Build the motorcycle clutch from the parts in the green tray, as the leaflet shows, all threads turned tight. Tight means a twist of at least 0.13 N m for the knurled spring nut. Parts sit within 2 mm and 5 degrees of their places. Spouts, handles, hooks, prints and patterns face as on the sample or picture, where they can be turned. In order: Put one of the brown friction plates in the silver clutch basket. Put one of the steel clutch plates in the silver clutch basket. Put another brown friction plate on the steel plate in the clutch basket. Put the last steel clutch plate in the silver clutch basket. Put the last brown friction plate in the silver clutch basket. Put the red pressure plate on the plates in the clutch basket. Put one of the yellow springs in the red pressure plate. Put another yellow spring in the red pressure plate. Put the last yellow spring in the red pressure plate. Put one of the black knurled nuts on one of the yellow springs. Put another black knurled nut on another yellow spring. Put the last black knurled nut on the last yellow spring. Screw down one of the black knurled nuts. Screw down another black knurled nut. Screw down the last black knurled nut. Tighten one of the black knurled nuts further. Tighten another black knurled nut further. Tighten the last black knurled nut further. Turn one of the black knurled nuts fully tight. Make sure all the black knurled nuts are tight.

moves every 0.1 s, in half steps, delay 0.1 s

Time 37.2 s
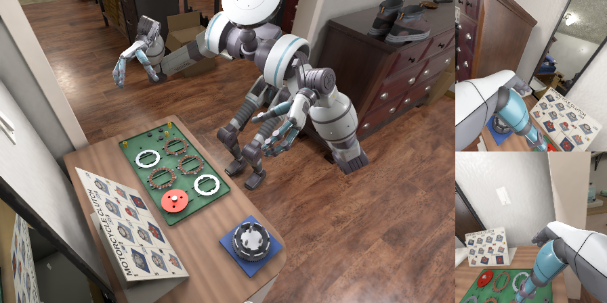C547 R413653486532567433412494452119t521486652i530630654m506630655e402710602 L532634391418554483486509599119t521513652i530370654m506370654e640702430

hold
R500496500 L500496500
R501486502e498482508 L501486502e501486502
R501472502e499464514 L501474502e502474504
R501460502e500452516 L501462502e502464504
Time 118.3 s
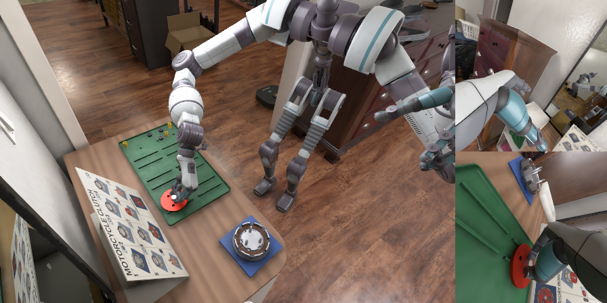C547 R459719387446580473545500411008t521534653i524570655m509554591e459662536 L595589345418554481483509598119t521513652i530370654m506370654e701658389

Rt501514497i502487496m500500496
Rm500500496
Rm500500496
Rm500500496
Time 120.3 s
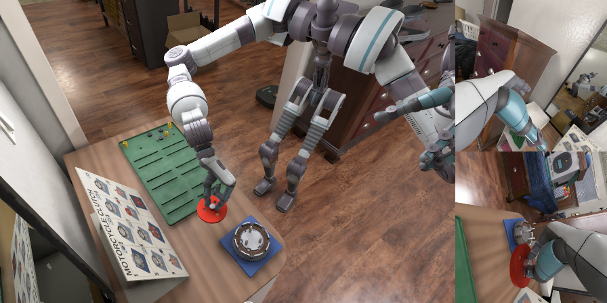C547 R500695365478580444593500464008t521535653i524570656m509556579e456645511 L595589345418554481483509598119t521513652i530370654m506370654e701658389

R578492457501460499500
R578496457500460500500
R577498454500462500500e545506422
R579504453500466500500e548504422
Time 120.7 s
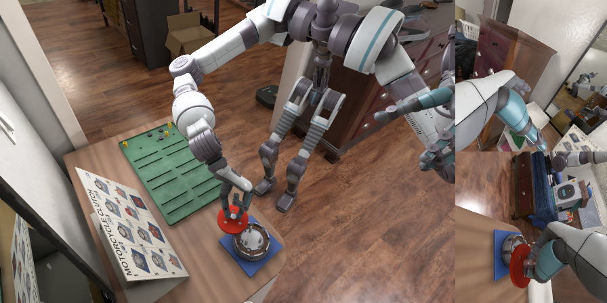C547 R517694355496580440600500492008t521535653i524570656m509556579e463648496 L595589345418554481482509598119t521513652i530370654m506370654e701658389

R576508456500472500500e549506426
R555520469500484500500e539512452
R530524482e525512476
R510520495e510508493
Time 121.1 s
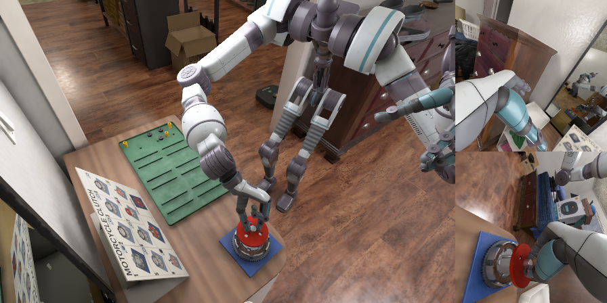C547 R531697347506580441600499509008t521535653i524570656m509556579e473649481 L595589345418554481482509598119t521513652i530370654m506370654e701658389

R504508501
hold
hold
R500500500500498500500
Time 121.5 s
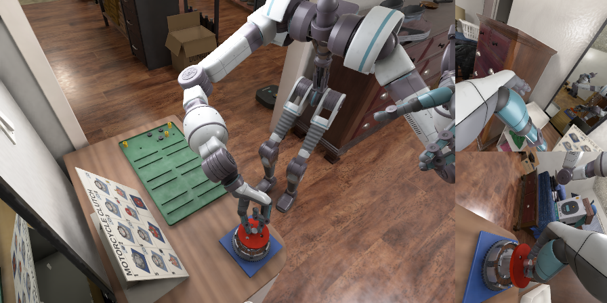C547 R532699346506580440600499509008t521535653i524570656m509556579e474650480 L595589345418554481483509598119t521513652i530370654m506370654e701658389

R499502501500496500500
R499508501500494497500
R499510501
R499512501
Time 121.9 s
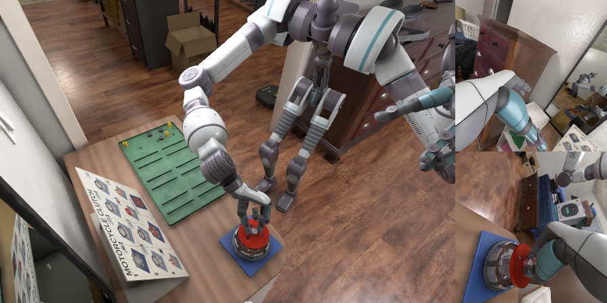C547 R532700347509580441599498512008t521535653i524570656m509556579e475651480 L595589345418554481483509598119t521513652i530370654m506370654e701658389

R500510500
R500512500
R500510500
R500510500
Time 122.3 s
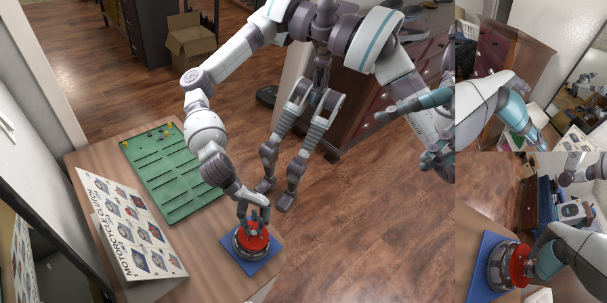C547 R532703347509580441599498512008t521535653i524570656m509556579e476653480 L595589345418554481483509598119t521513652i530370654m506370654e701658389

R500510500
R500510500
R499510501
R500512500
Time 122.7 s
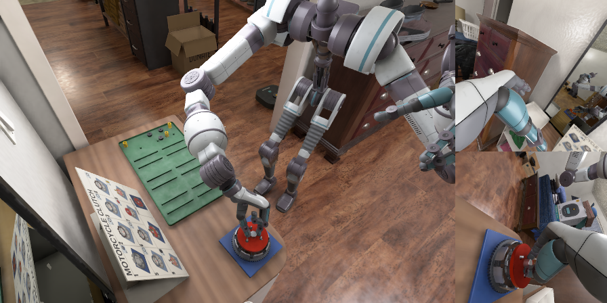C547 R532705346509580441599498512008t521535653i524570656m509556579e476654480 L595589345418554481483509598119t521513652i530370654m506370654e701658389

R500512500
R500512500
R500510500
R500510500
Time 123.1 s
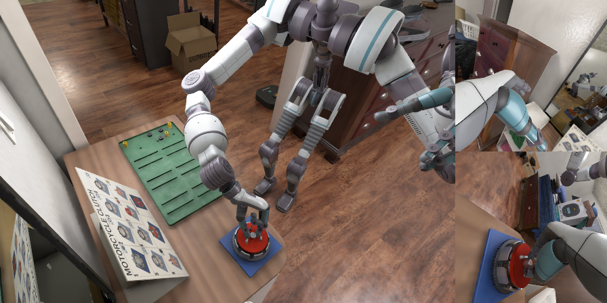C547 R532708347509580441599498512008t522535653i524570656m509556579e477655480 L595589345418554481483509598119t521513652i530370654m506370654e701658389

R500510500
R500510500
R500514500
R500512500
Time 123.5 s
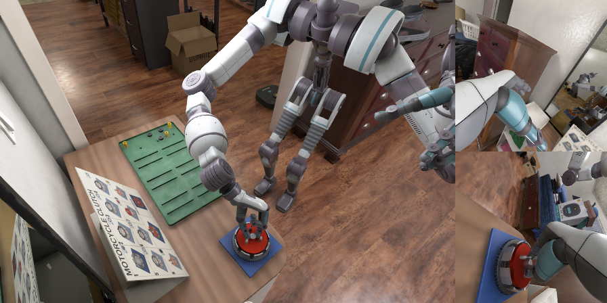C547 R532710347509580441599498512007t522536653i524571656m509556579e478657481 L595589345418554481483509598119t521513652i530370654m506370654e701658389

R500506500
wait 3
Rt501510498i502490497
Rt500503499i500497499
Rt500499500i500501500
hold
R499502499t500499500i500501500
Rt500498500e497494497
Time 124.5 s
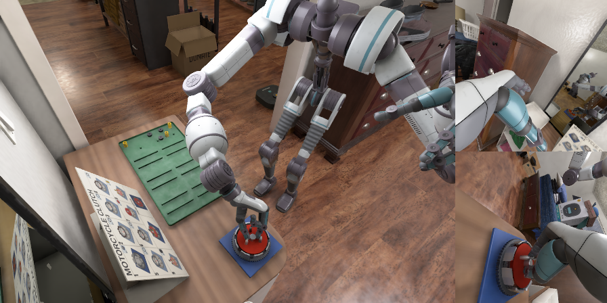C547 R532711347509580441599498512009t522535653i524572656m509556579e478657481 L595589345418554481483509598119t521513652i530370654m506370654e701658389

Rt500496500i500503500
Rt500493500i499507499m500498503
Ri499511498m500499504
Ri499511498m500499509
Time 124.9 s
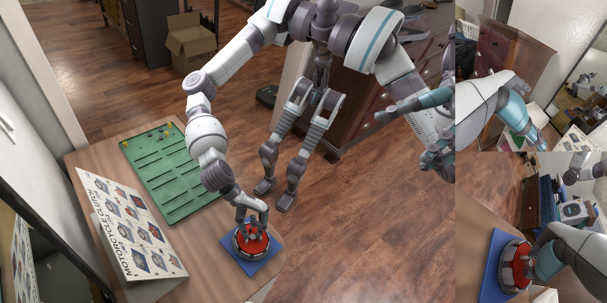C547 R532711347509580441599498512013t522532653i524574655m509556579e478657481 L595589345418554481483509598119t521513652i530370654m506370654e701658389

R501498499t500501500i499510499m500501506
R501484499t500506500i499504501m500500510
R500466500t500507500i499501501
R491442513500504500500t500502500m500499505
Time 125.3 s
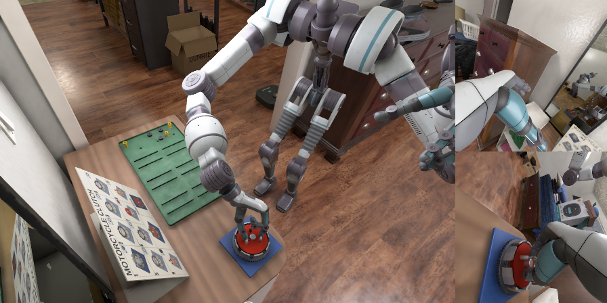C547 R532710347509580441599498512020t521530653i523585654m509555588e478656480 L595589345418554481483509598119t521513652i530370654m506370654e701658389

R480430531500510500500i500497501e456466533
R460448558500514500500e442472563
R447476579501518499500t500502500i500499500e438486587
R440498589501520499500t501510498i501494498m500500498e442496601
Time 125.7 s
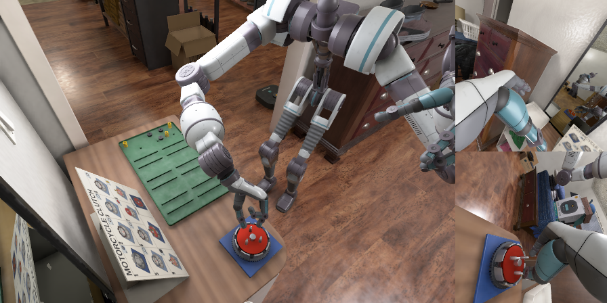C547 R528698353504580440600499506016t521532653i523582655m509554593e469650488 L595589345418554481483509598119t521513652i530370654m506370654e701658389

R438504587501522499500t500503500i500499500m499500500e449496605
R440506586501522499500t500501500i500497500e456494604
R440508586501520499500t500503499i501493499m500500498e460492605
R440508589503520500500t500499500i500501500m500500501
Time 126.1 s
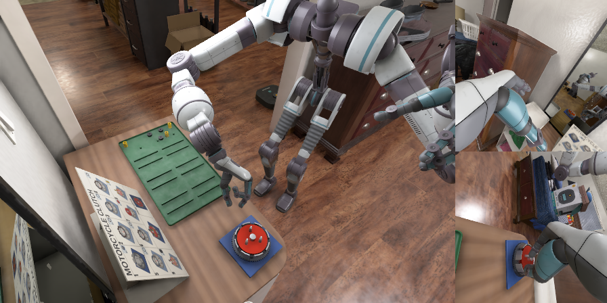C547 R514698372495581441599498489009t522537653i523580655m508554592e458649510 L595589345418554481483509598119t521513652i530370654m506370654e701658389

R440506589503520500500
R438504587500520500500i499505501
R438506587500522500500t500498501e482480605
R438504587503522500500e484474603
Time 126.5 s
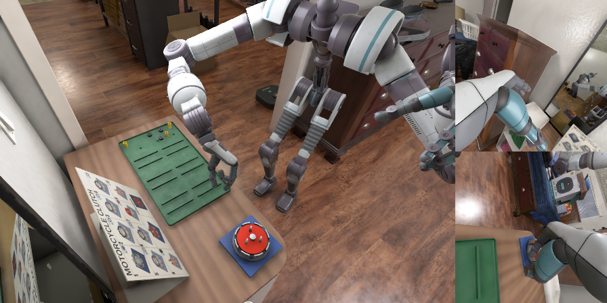C547 R501699391486581443597498474010t522537653i523580655m508554593e451647533 L595589345418554481483509598119t521513652i530370654m506370654e701658389

R440502586503522500500e489474601
R440508586501520499500e494476601
R438504585500520500500e500472600
R437504586500522500500e504468599
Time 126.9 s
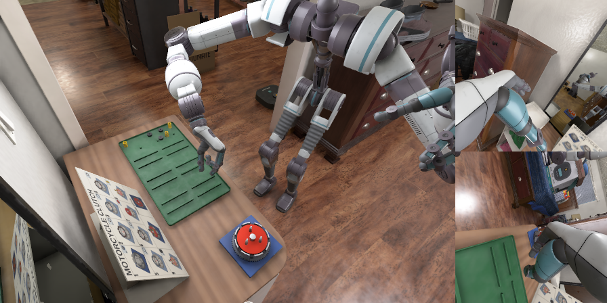C547 R487700410477582447591499459011t522536653i523580655m508554593e449641555 L595589345418554481483509598119t521513652i530370654m506370654e701658389

R440506586503522500500
R440506586503522500500
R440504586500520500500
R438506587500520500500
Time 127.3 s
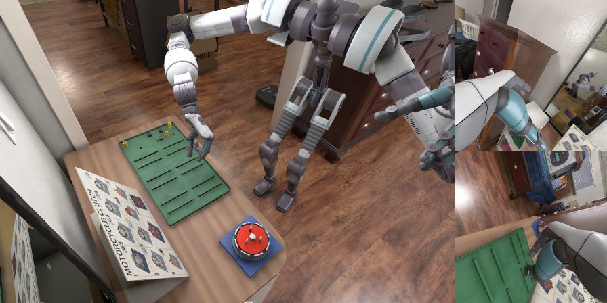C547 R474701428469582452583499444011t522536653i523580655m508554593e450634576 L595589345418554481483509598119t521513652i530370654m506370654e701658390

R437506586503522500500
R438504585503522500500
R438504585501522501500
R440506586501522501500
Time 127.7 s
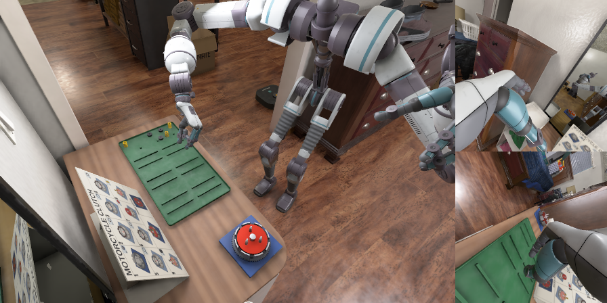C547 R458702450461582459572499431011t522536653i523580655m508554593e456623598 L595589345418554481483509598119t521513652i530370654m506370654e701658390

R440504586500522500500
R437506586501522499500
R438510585503522500500
R442528577501520501500
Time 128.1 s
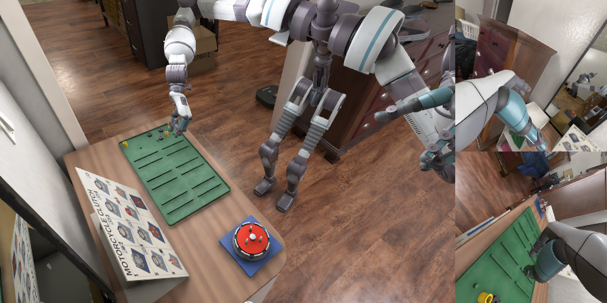C547 R447703466456583465561499421011t522536653i523580655m508554593e460615609 L595589345418554481483509598119t521513652i530370654m506370654e701658390

R452544567501518501500
R466550545500514500500
R482544522500508500500
R493526507
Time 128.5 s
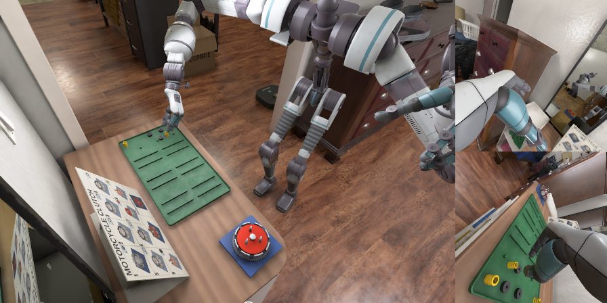C547 R436711481451583472551500414011t522536653i523580655m508554593e464610615 L595589345418554481483509598119t521513652i530370654m506370654e701658390

R499508501
hold
hold
R500510500
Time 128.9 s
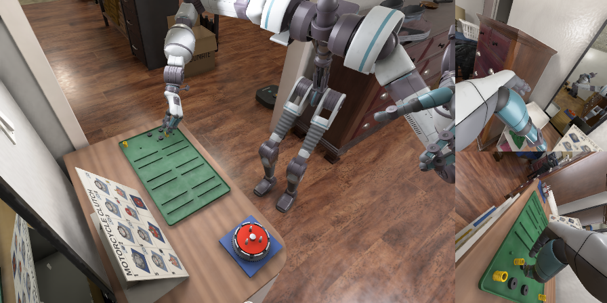C547 R435714482451583472549500413011t522536653i523580655m508554593e463611615 L595589345418554481483509598119t521513652i530370654m506370654e701658389

R499522501
R499530501
R500530500
R501524499
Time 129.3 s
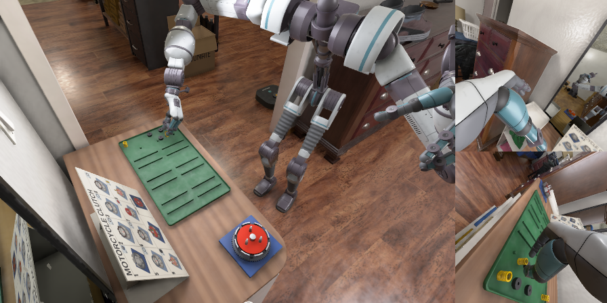C547 R435719482451583472549500413011t522536653i523580655m508554593e463613613 L595589345418554481483509598119t521513652i530370654m506370654e701658389

R500514500
R499506501
hold
hold
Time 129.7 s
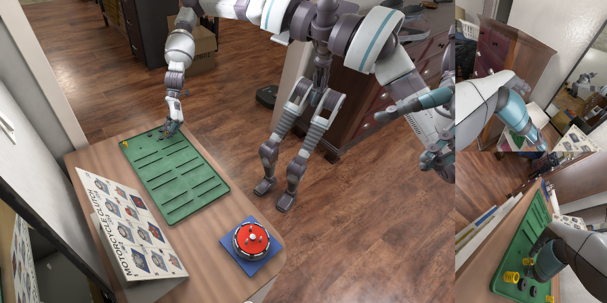C547 R435722482451583472549500413011t522536653i523580655m508554593e463614613 L595589345418554481483509598119t521513652i530370654m506370654e701658389

Rt500502500i500498500
Rt500506500i501495500
hold
Rt500505500i501495500
Rt499505500i500495500
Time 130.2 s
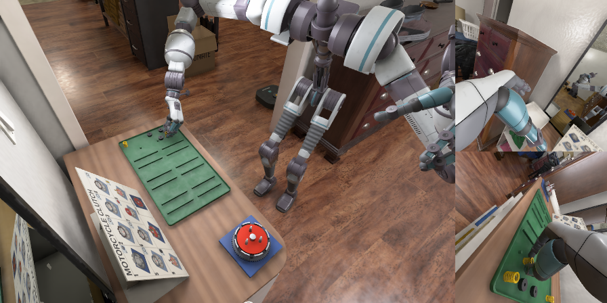C547 R435722482451583472549500413004t522540653i524576655m508554593e463614613 L595589345418554481483509598119t521513652i530370654m506370654e701658389

Rt500502499i500498499m500500499
Rt500505498i500495498m500500497
Rt501508497i501492497m501499496
Rt501509497m501500496
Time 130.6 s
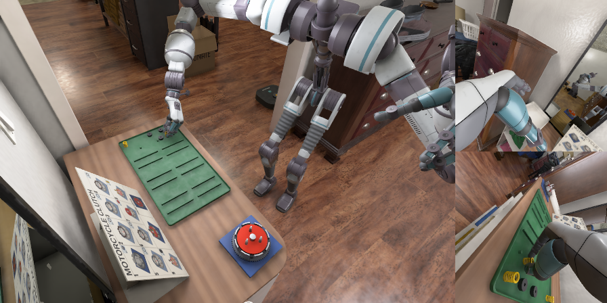C547 R435722482451583472549500413002t521542653i524575655m508554591e463614613 L595589345418554481483509598119t521513652i530370654m506370654e701658389

Ri501492498m500500496
Rt501508498m500500496
Rm500500496
Rm500500496
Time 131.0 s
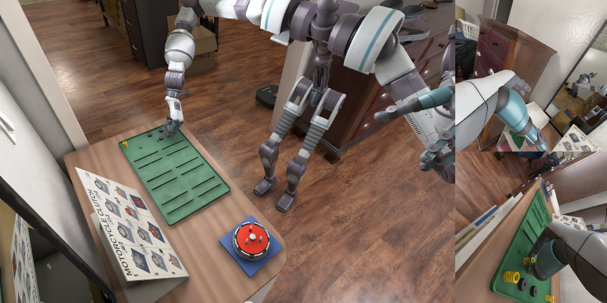C547 R435722482451583472549500413002t521542653i524575655m509554587e463614613 L595589345418554481483509598119t521513652i530370654m506370654e701658389

R501498499
R501490499m500500496
R503476497
R508452488500498500500m500500496
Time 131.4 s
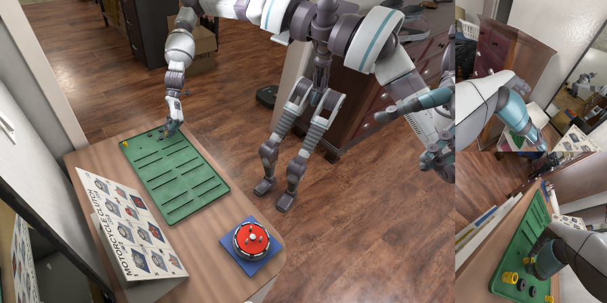C547 R436720482451583472549500413002t521542653i524575655m509554582e463614613 L595589345418554481483509598119t521513652i530370654m506370654e701658389

R517436475500496500500
R532440451500494500500m500501498
R547458429500492500500e482520470
R555476414500492500500
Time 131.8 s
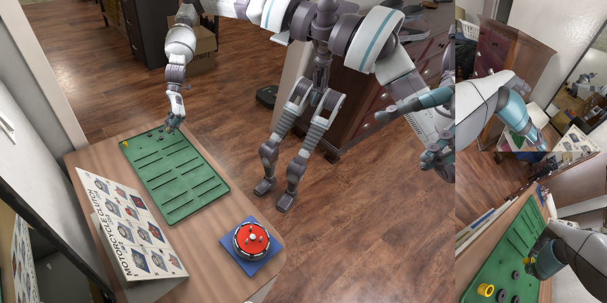C547 R441708474452583471552500415002t521542653i524575655m509555579e463612613 L595589345418554481483509598119t521513652i530370654m506370654e701658389

R554486409500494500500
R559492410501492499500
R559490410500492500500
R560490411500492500500
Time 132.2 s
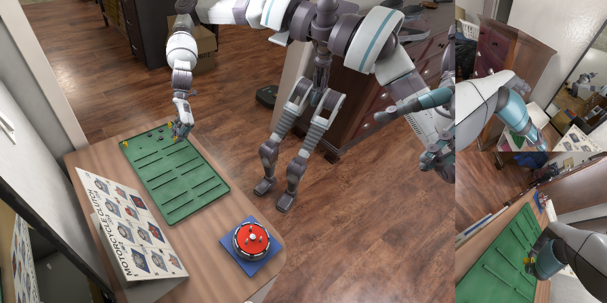C547 R453705455454583469557501418002t521542653i524575655m509555579e457622601 L595589345418554481483509598119t521513652i530370654m506370654e701658389

R559490410500492500500
R559490410500492500500e481548417
R559492410499492499500e484544414
R557490411497492500500e488544413
